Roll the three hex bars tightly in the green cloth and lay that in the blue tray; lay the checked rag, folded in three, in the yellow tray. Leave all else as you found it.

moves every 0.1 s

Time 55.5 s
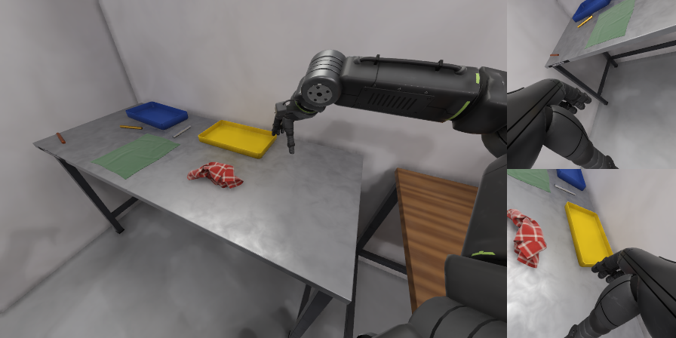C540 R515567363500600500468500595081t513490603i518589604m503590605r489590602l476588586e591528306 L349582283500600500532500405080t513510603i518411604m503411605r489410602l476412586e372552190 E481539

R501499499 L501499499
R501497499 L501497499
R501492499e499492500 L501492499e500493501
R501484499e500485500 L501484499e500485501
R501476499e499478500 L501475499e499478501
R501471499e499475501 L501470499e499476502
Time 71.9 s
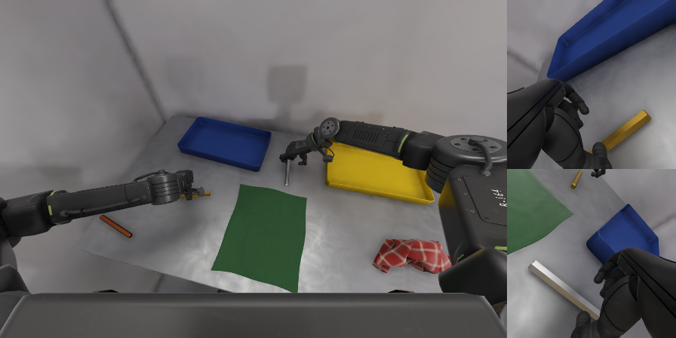C555 R532645360500600500402500519026t513513590i513565592m505537563r492534556l482533550e589569300 L441645333500600500512500401026t513488590i513435592m505463563r491466555l482467550e379578275 E500554

hold
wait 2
L500499499
hold
hold
R500500498 L499500498
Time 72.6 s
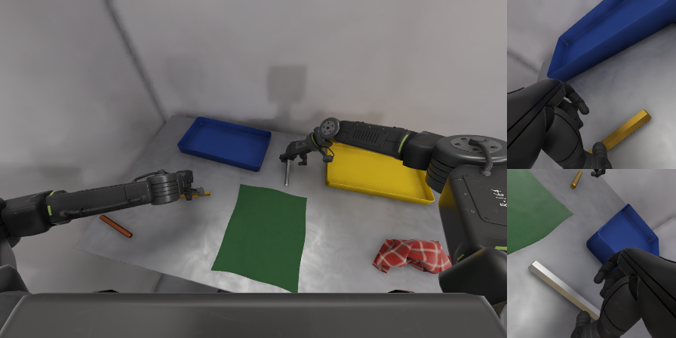C555 R532645360500600500402500519026t513513590i513565592m505537563r492534556l482533550e589569300 L441645333500600500512500401026t513488590i513435592m505463563r491466555l482467550e379578275 E500554

R498502498 L498502498
R497504498500499500500 L497504497
R496505499 L496506497
R496506499 L496506497
R496506499 L496506498e500498501
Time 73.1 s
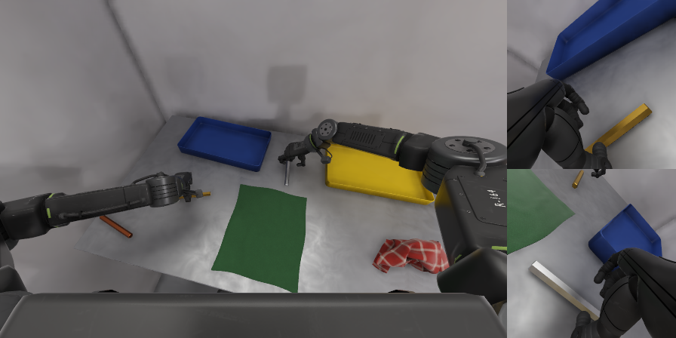C555 R531647360500600500402500518026t513513590i513565592m505537563r492534556l482533550e588570300 L440647332500600500512500401026t513488590i513435592m505463563r491466555l482467550e379578274 E500554

R497506498 L496506498
R497506498500499500500 L496506498
R497506499 L496506498
R496505499 L496506498
R497506499 L497506498
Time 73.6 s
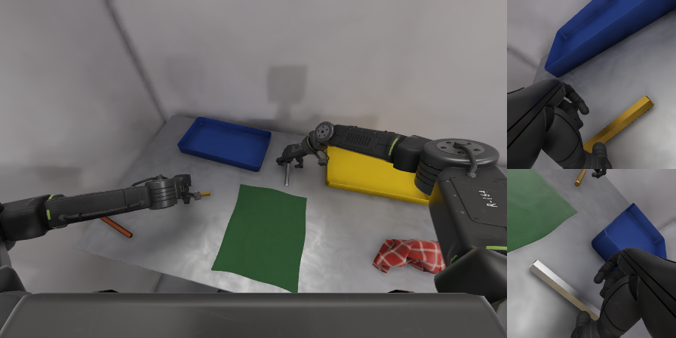C555 R530650360500600500401500517026t513513590i513565592m505537563r492534556l482533550e586572301 L438650332500600500512500401026t513488590i513435592m505463563r491466555l482467550e378578274 E500554

R498506499 L498506498
R499507499 L499507498
R499506499 L499507499
R500507499 L500507499
R500507499 L500507499
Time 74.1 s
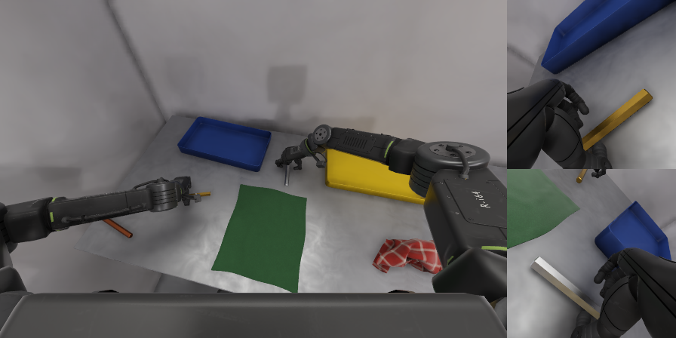C555 R529653360500600500401500517026t513513590i513565592m505537563r492534556l482533550e585574301 L437653332500600500512500401026t513488590i513435592m505463563r491466555l482467550e379579274 E500554

R500507498 L500507499
R500507498 L500507499
R500507499 L500507499
R500507499 L500507499
R500507499 L500507499
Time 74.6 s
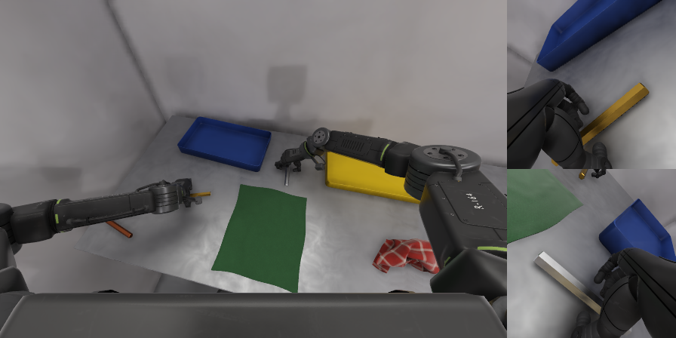C555 R529656360500600499401500517026t513513590i513565592m505537563r492534556l482533550e584577301 L437656332500600500512500401026t513488590i513435592m505463563r491466555l482467550e379581274 E500554

R500507499 L500507499
R501507499 L501507499
R501507499 L501507499
R500499499 L500499499t501500500i500499500
R500499499t501500500 Lt501500500
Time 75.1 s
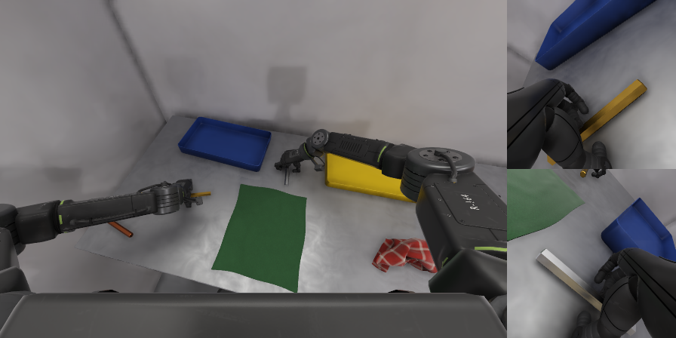C555 R529657360500600500402500517026t513513590i513565591m505537563r492534556l482533550e583578302 L437657333500600501512501401025t513487590i513434591m505463563r491466555l482467550e380582275 E500554

Ri500501501 Li500500501
hold
hold
hold
R502499498 L502499498500499500500
R503498497501499499500t500502500i500498500 L504499498t499498500i500503500
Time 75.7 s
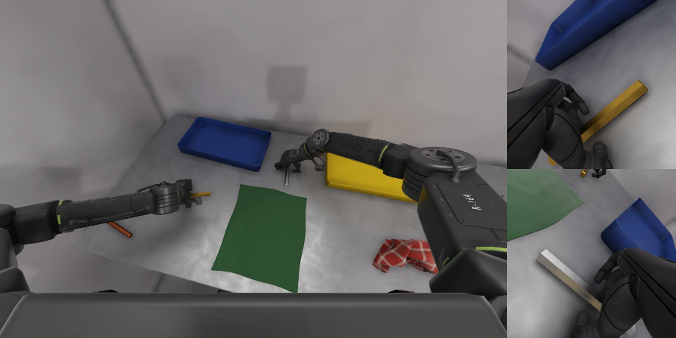C555 R529657360500600500401500517026t514513590i513566591m505537563r492534556l482533550e583578301 L437657332500600500512500401026t514487590i513434592m505463563r491466555l482467550e380581274 E500554

Rt500504500i501495500 Lt500496500i501505500
Rt500504500 Li501505500
R500499499500500500500t500503500i500495500 Lt501497500i501505500
R500499499i500495500 Li500505500
Rt500502500i500495500 Lt500498500i500505500
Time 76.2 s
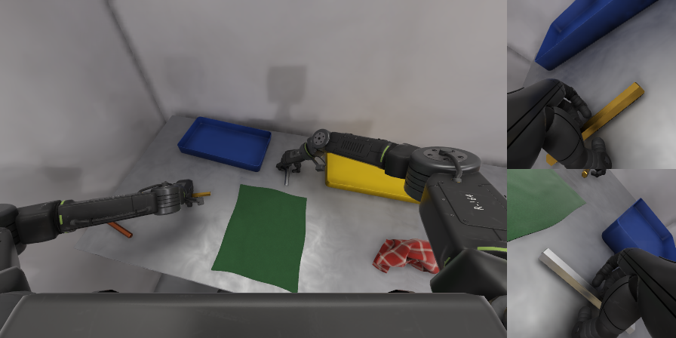C555 R530657359500600500401500517018t514517590i514559591m505537563r492534556l482533550e584577301 L438657331500600500512500401018t514483590i514442592m505463563r491466555l482467550e380582274 E500554

Rt500502500i500495500 Lt500497500i500505500
Rt501504500i501495500 Lt500496500i501505500
Rt501504500i501495500 Lt501496500i501505500
Rt501504500i501495500 Lt501496500i501505500
Rt500504500i500495500 Lt500496500i500505500
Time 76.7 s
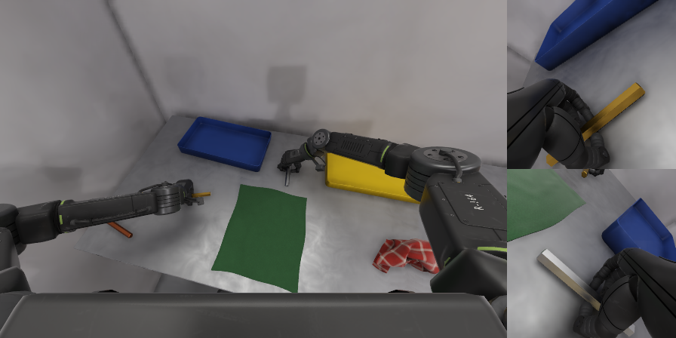C555 R530657359500600500401500517010t515522590i515552592m505537563r492534556l482533550e584577301 L438657332500600500512500401009t515478590i515448592m505463563r491466555l482467550e380582274 E500554

Rt500504500i500495500 Lt500496500i500500499
Ri500497500 Lt500498500
Rt500505497i501493496m500500499r500500499l501500499 Lt501494497i502508496m500500498r500500499l501500499
Rt501513494i503487491m500500497r500500497l501500498 L500499499t501488494i503516492m500500497r500500498l501500498
Rt502518490i504482487 Lt502482490i504520488r500500497
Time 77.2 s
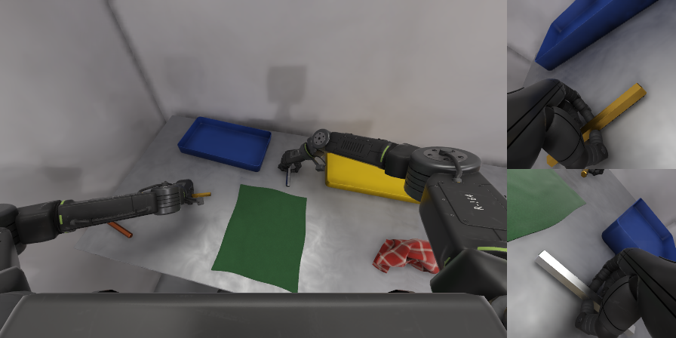C555 R530657359500600500401500517004t514525590i516547590m505537561r492534554l482533549e584577301 L438657332500600500512500401004t515474590i516452591m505463561r491466554l482467549e380582274 E500554

Rm500500497l501500498 Li503517489m500500497l501500498
Rt503519490i504483490m500500497r500500498l501500498 Lt502482490i504518489r500500498l501500498
Rr500500498 Lt502482490i504518488m500500497r500500498
Ri504483489m500500497r500500498l500500498 Lr500500498l500500498
Ri504483488r500500498l500500498 Lm500500497r500500498l500500498
hold
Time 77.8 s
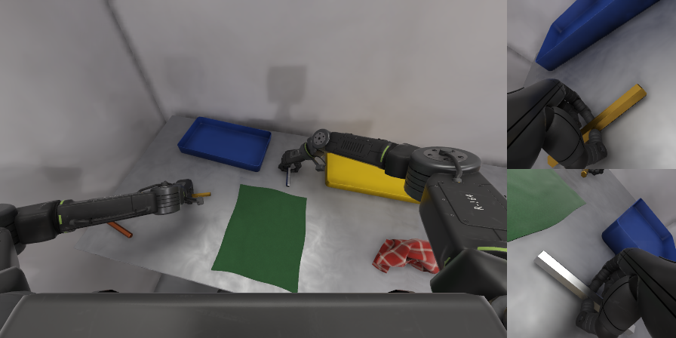C555 R530657359500600500401500517003t515526590i515547591m505537556r492533551l482533545e584577301 L438656332500600500512500401003t515473590i515452592m505463556r492467550l482467546e380582274 E500554

Rm500500498r500500498l500501498 Lm500500498r500499498l500499498
R500497499 L501498499m500500498
R500494499 L501495499
R500480499m500501498r500501499l500501499 L501483499
R500459498 L500465499m500499499r500499499l500499499
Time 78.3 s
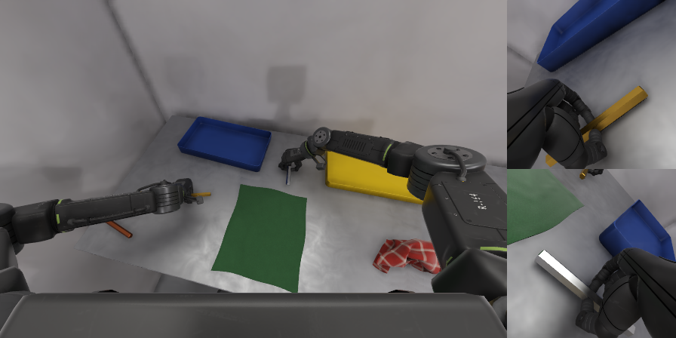C555 R530655359500600500401500517003t515526590i515547591m505537554r492534549l482534544e585576300 L438655331500600500512500401003t515473590i515452592m505463554r492466549l482466544e380581273 E500554

R504444495500504500500e522464497 L499449499
R509439490500510500500e529457492 L498440499500502500500
R515447485500517500500r500501499l500501499e533457485 L495438498499505501500
R518458481500521500500 L491438498499509501500i504518486r500499499
R520468478499524501500 L487439498499512500500
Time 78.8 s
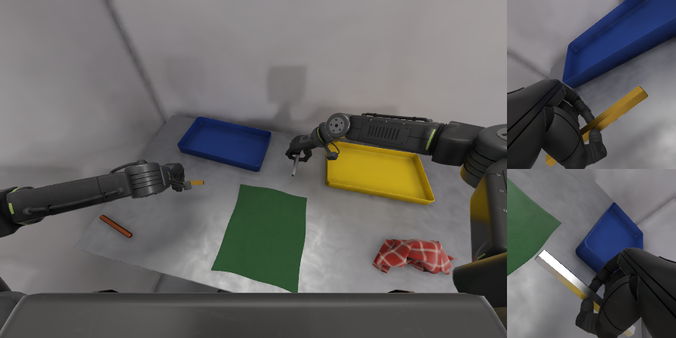C555 R534633355501600501406501534003t515526590i515547591m505538553r492535547l482535542e597560296 L436631331500600500507500400003t515473590i515452592m505462553r492464547l482465543e374571271 E500554

R520474478499525501500 L484439498500514500500
R520476477499525501500r499501499 L483439497500515500500
R519477477500525501500 L482439497500516500500
R519478477500525501500e523485472 L485449498500513500500
R520478478500525501500 L491466498
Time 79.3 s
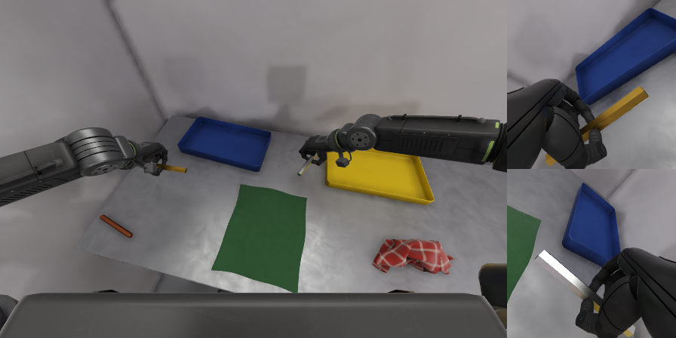C555 R542624347501600501424500564003t515526590i515547591m505538553r491536547l482535542e607549286 L430609331499600499487499401003t515473590i516452592m505462553r492464547l482465543e368559260 E500554

R520478479500526501500 L496483499500504500500
R520478479500526501500
R520478479500526500500
R520478479500525500500 L500498499
R520478479500525500500
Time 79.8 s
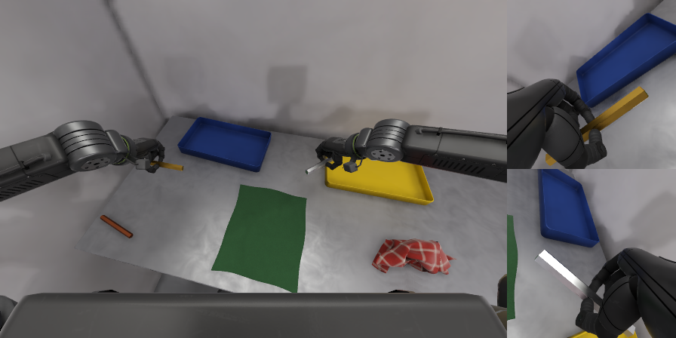C555 R550615338500600501451499587003t515526590i515547591m505538553r491536547l482535542e616549272 L429607331499600499485499401003t515473590i516452592m505462553r492464547l482465543e368558259 E500554

R521478479500526500500
R521478479500526500500
R521478478499526500500
R517482482499521500500
R511489488499513500500
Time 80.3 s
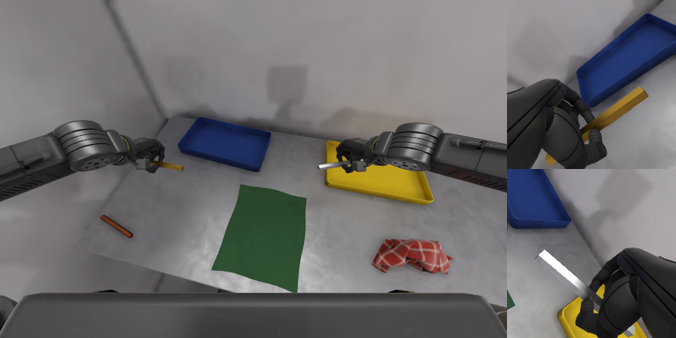C555 R558607331500600501483499598003t515526590i515547591m505538553r491536547l482535542e620550261 L429607331499600499485499401003t515473590i516452592m505462553r492464547l482465543e368558259 E500554

R505494494
hold
R500499498
hold
B499500499
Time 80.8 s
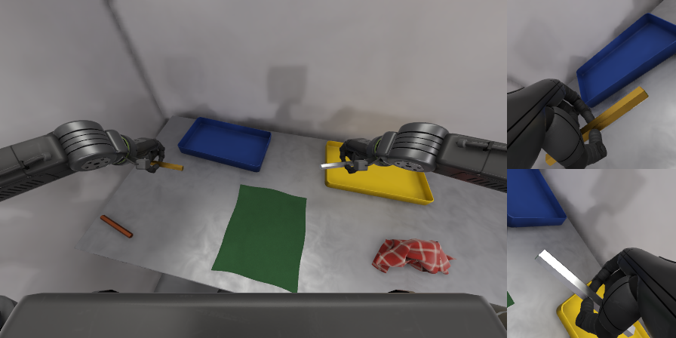C555 R559607330500600500486500599003t515526590i515547591m505538553r491536547l482535542e621550260 L429607331499600499485499401003t515473590i516452592m505462553r492464547l482465543e368558259 E500554

B492502492
B478507479
B464512465
B454515455
B449517451
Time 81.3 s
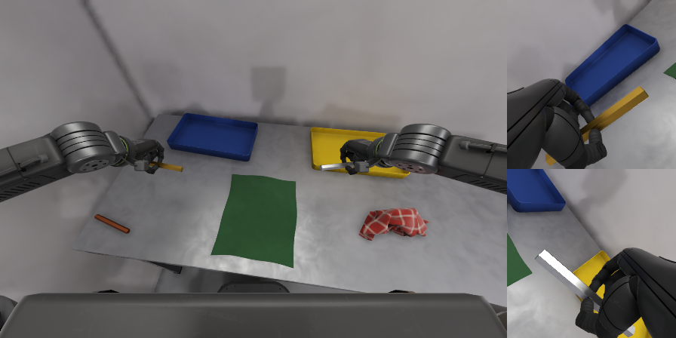C555 R558607328500600500485500599003t515526590i515547591m505538553r491536547l482535542e621550257 L429607330499600499485499401003t515473590i516452592m505462553r492464547l482465543e367557256 E500554

B449517451
B455515456
B466511466
B480506481
hold
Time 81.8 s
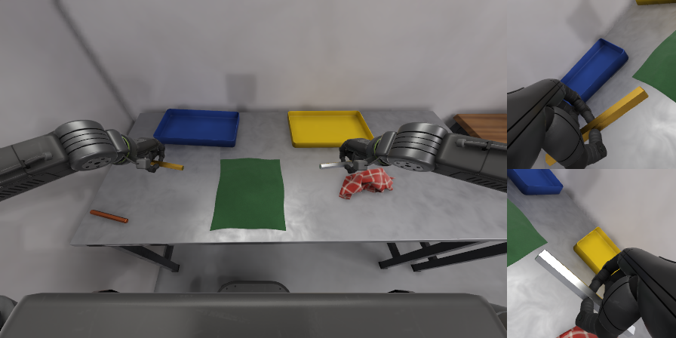C554 R559606331500600500485500599003t515526590i515547591m505538553r491536547l482535542e621550262 L429607332499600500485500401003t515473590i516452592m505462553r492464547l482465543e368558261 E500554

hold
hold
hold
hold
hold
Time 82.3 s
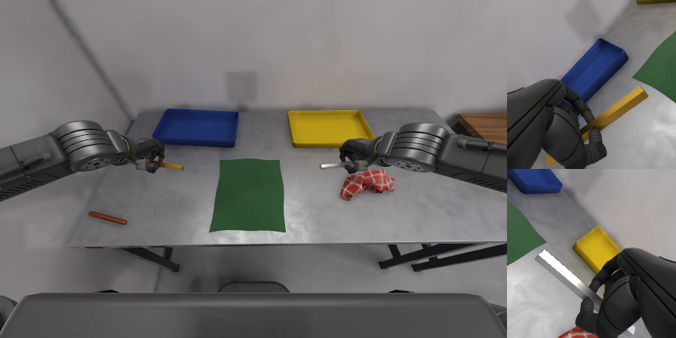C555 R559607330500600500485500599003t515526590i515547591m505538553r491536547l482535542e621550260 L429607331499600499485499401003t515473590i516452592m505462553r492464547l482465543e368558259 E500554

hold
hold
hold
hold
hold
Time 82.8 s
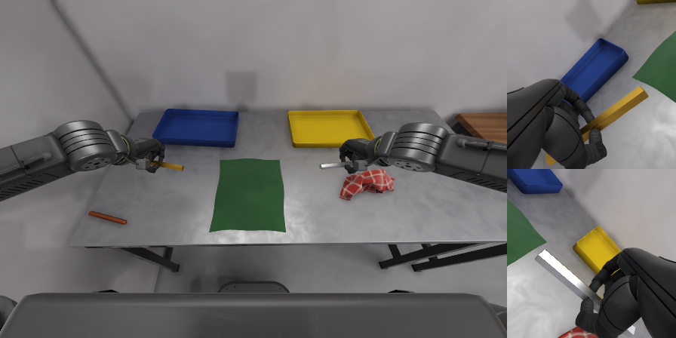C555 R559607330500600500485500599003t515526590i515547591m505538553r491536547l482535542e621550259 L429607331499600499485499401003t515473590i516452592m505462553r492464547l482465543e368558259 E500554

L517509507500499500500
L535520517500498500500
L549528526500498500500
L554531529501497500500
L556532529501497500500
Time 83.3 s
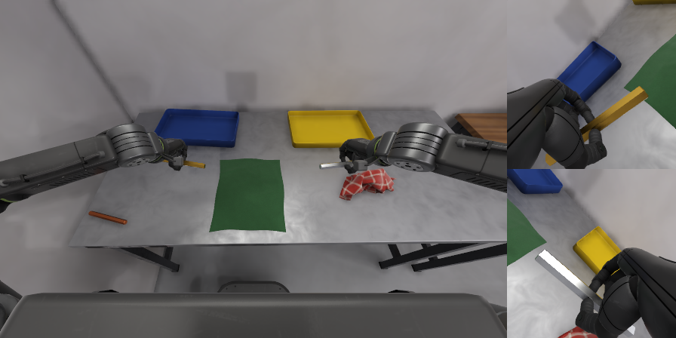C555 R559607330500600500485500599003t515526590i515547591m505538553r491536547l482535542e621550260 L443616339499600499488499401003t515473590i516452592m505462553r492464547l482465543e374565274 E500554

L557532528501497500500
L557532527501497500500e548528550
L557532527501497500500e551527545
L556532528501497500500e554526540
L556532529501497500500e556525535
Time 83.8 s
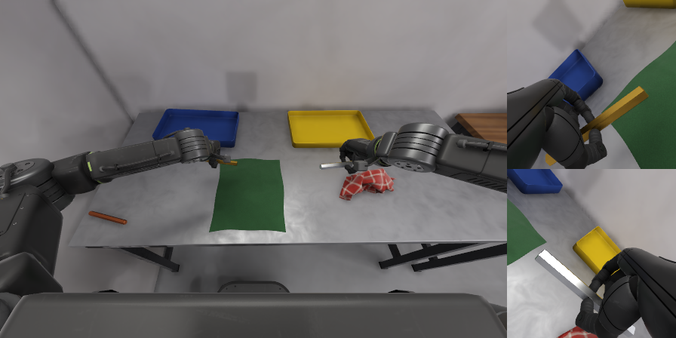C555 R559607330500600500485500599003t515526590i515547591m505538553r491536547l482535542e621550259 L466629351499600499492498400003t515473590i516452592m505462553r492464547l482465543e393577293 E500554

L556532529502497499500t503483490e559523531
L556532528502497499500e561522526
L555533527502497499500e563521522
L551535525501497500500e562520516
L538539518e551519508
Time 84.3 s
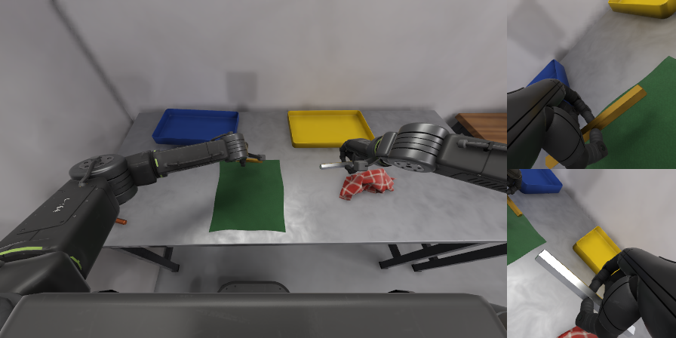C555 R558607329500600500485500599003t515526590i515547591m505538553r491536547l482535542e620550259 L486642361500600499496499400003t516473590i516452592m505462553r492464547l482465543e417585304 E500554

L523541511e537519501
L510536504e522516497
L502529501t501486494i503515490e513513496
L499517499t501495498i501506497e507508497
L499508499t500501500i500499500e504504498
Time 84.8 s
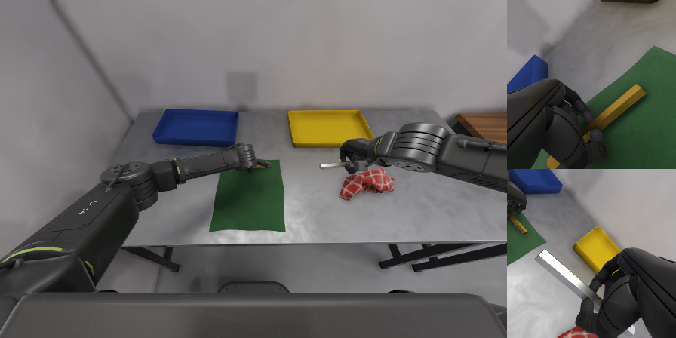C555 R558606329500600500485500599003t515526590i515547591m505538553r491536547l482535542e620550259 L492655364499600499497499400004t516474591i515452592m505462553r492464547l482465543e427591303 E500554

Rt502519489 Le502501499
Lt500502499i500498499
L499500499t500503500i500497500
Lt499506500i499493500m500500501r500501501l500500501
Li499493500m500501504r500502503l500501503
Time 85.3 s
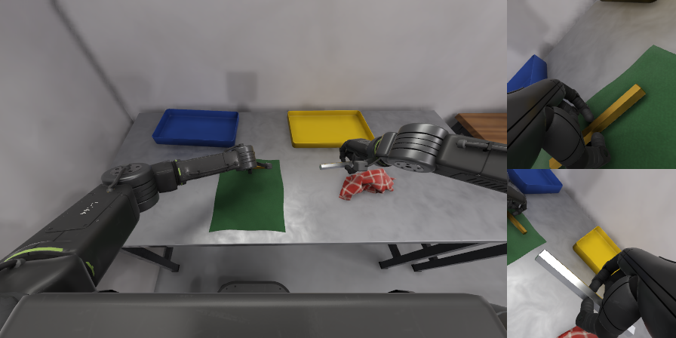C555 R558607330500600500485500599003t515527590i515547591m505538553r491536547l482535542e620550259 L492656365500600500497500400010t516478590i515448592m505462553r492464547l482465543e427592303 E500554

Lt499501500m500500505r500501505
Lm500500505l501501504
Lm500500505r500500502l501501503
Lm500501504r500500502l501501503
Lm500501503
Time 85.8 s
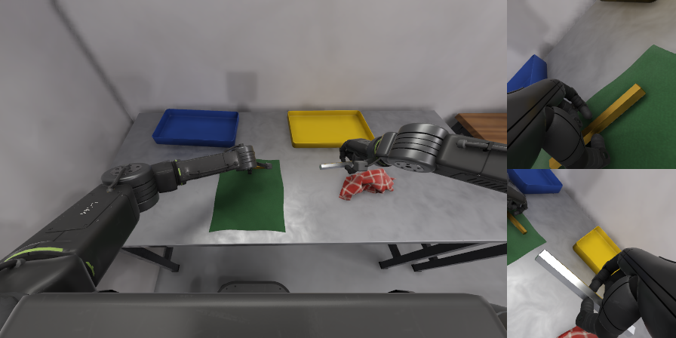C555 R558607330500600500485500599003t515527590i515547591m505538553r491536547l482535542e620550259 L492656365500600500497500400013t515479590i515443592m505463562r492466553l482467549e427592303 E500554

Lr500500502
Lr500500502l500500501
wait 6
R480510503500501500500 L498476499
R462520507500503500500 L495454498t499502500i499497500
R447529510500504500500 L481447492t499504500i499495499e469477504
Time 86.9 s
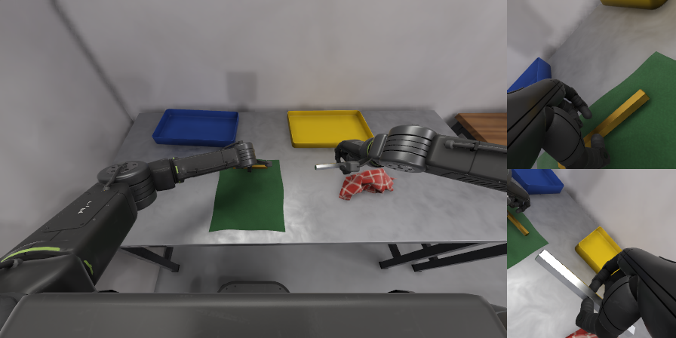C555 R554609331500600500487500599003t515527590i515547591m505538553r491536547l482535542e618550266 L491651365500600500497500400014t514479590i514442592m505463562r492466555l482467550e425590304 E500554

R441531511500504500500 L463456485500502500500e454478496
R439532510501504500500 L447473477500503500500i500498500e441483485
R438532509501505500500 L437486471500503500500e436487475
R438533509501505500500 L433495468500503500500e436489468
R439533510501505500500 L431500467499503500500e437488462
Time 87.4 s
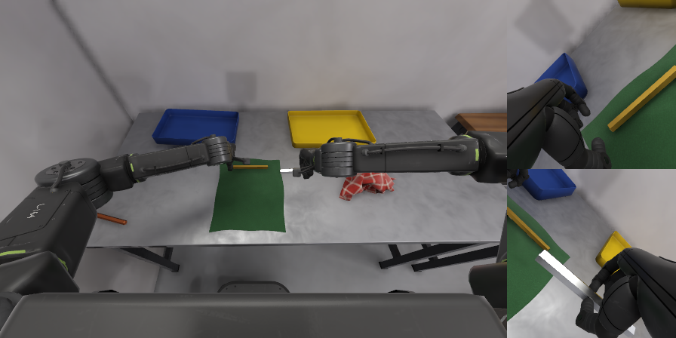C555 R531623335500600499493501600003t515527590i515547591m505538553r491536547l482535542e602554292 L473639356500600501494501400019t514483590i514438592m505463562r492466555l482467550e404583298 E500554

R439533511501505501500 L430502468499504500500e440485457
R440533511501504501500 L430502468499504500500e443482453
R440532511501504501500 L430502467499504500500e448479450
R441533510500504500500 L430502467499504500500e453477448
R443534510500505500500 L430502467499503500500e458475446
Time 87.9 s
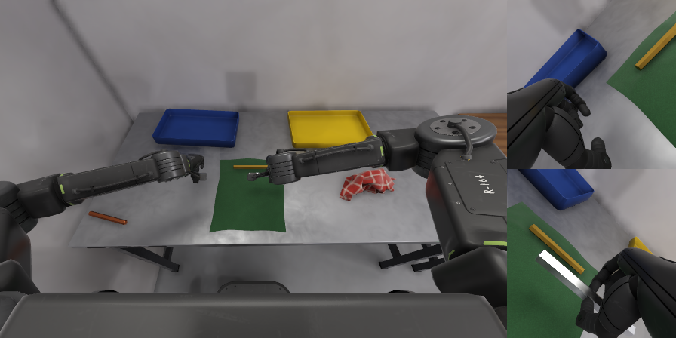C555 R507636341500600499499501600003t515527590i515547591m505538553r491536547l482535542e578565307 L445640344500600501488501401019t514483590i514438592m505463562r492466555l482467550e381576279 E500554

R447536509 L430502467500503500500e464472446
R462539506501503500500 L431502468500503500500
R477540503 L432502468500504500500
R491536501 L433501468499504500500
R498528500t501514493i503486492e489515497 L433500468500504500500
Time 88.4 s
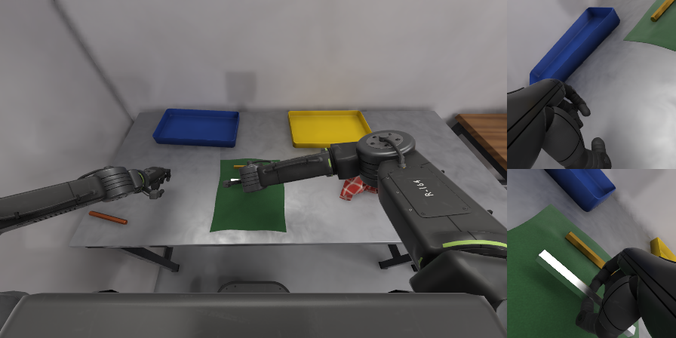C555 R493652343501600499503501600003t515527590i515547591m505538553r491536547l482535542e561577310 L417642332501600501483501401019t514483590i514438592m505463562r492466555l482467550e369564257 E500554

R501517500t500505498i501495498 L432501468500503501500
Rt500499500i500501500 L431502468500503501500
L432502468500503500500
Rt500498499i500501499 L433501469500504500500
R502500499t500498499i500502499 L435501470500503500500
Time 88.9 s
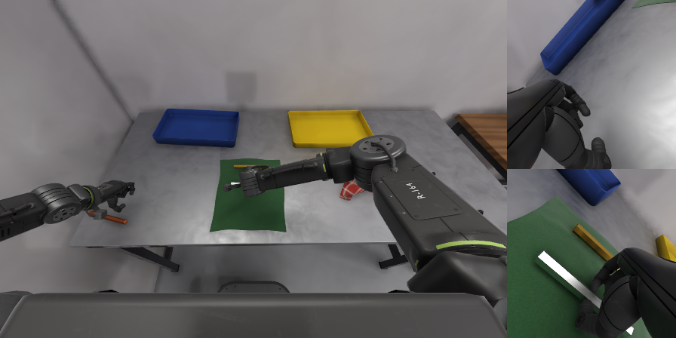C555 R492656344501600500503500600006t515525591i515549592m505538553r491536547l482535542e559579310 L392642321501600500479500402019t514483590i514438592m505463562r492466555l482467550e365554240 E500554

Rt500494499i499507499m500500502r500499501l500499501 L437500473500503501500e500488479
Ri499508500m500499505l501498502 L452499480501502501500
Rt499498500m500498506r500500504l500499503 L472498488
Rt500501501m500499506r500499504l501498504
Rt500502501m500500505r500499506l500499505
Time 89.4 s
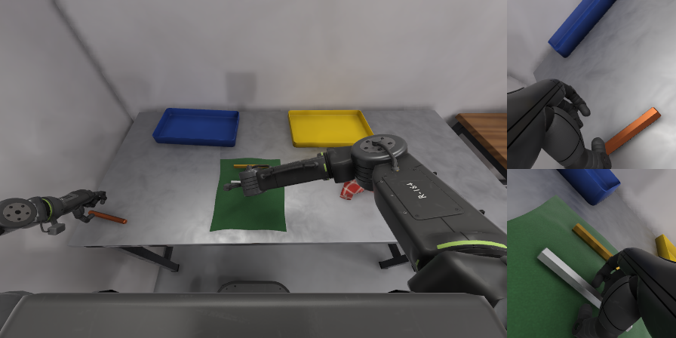C555 R493656344501600500503500600014t514520590i514558591m505536559r491535550l482534545e560578310 L372642313500600500475501403019t514483590i514438592m505463562r492466555l482467550e366550234 E500554

L500499499
Rr500500503
Rr500500502l501500501
Rl501500501
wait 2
L503499499
L504499499
